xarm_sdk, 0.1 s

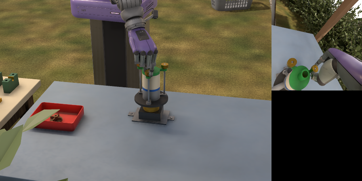R 605 409 1000, 0 0 -100, 72 69 0, 5, tips 15 30 122, 15 66 123, 7 32 70, -7 28 65, -17 31 57. Base. Camera 1735 777 1561, -83 -30 -47, -33 94 -2
arm.set_servo_cartesian([605.0, 408.6, 1000.4, -179.8, 0.1, 133.6])
arm.set_gripper_position(42)
arm.move_thumb(15.2, 29.7, 122.2)
arm.move_index(15.2, 66.1, 122.7)
arm.move_middle(6.9, 32.4, 70.3)
arm.move_ring(-7.4, 27.7, 65.0)
arm.move_little(-16.9, 31.2, 56.7)
base.move(0.0, 0.0, 0.0)

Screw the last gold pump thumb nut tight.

arm.set_servo_cartesian([605.4, 408.2, 1000.3, -179.9, -0.3, 162.1])
arm.set_gripper_position(49)
arm.move_thumb(15.2, 28.7, 122.2)
arm.move_index(15.2, 67.1, 122.7)
arm.move_middle(6.8, 32.6, 70.3)
arm.move_ring(-7.6, 27.5, 64.1)
arm.move_little(-16.1, 30.4, 57.5)
base.move(0.1, -0.1, 0.0)
